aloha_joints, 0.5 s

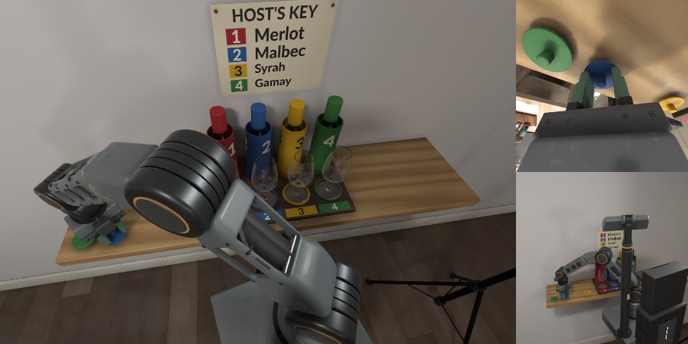R joints -49 36 87 0 57 20, 398 386 26, 0 0 -100, 47 -88 0, 32. Torso joints 369. Base. Camera 11 139 592, 59 -23 -77, -36 -93 0
[-0.850, 0.621, 1.523, 0.005, 1.000, 0.358, 0.34, 0.369, 0.000, 0.000, 0.000]

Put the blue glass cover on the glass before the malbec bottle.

[-0.850, 0.620, 1.523, 0.005, 1.002, 0.357, 0.00, 0.369, 0.000, 0.000, 0.000]
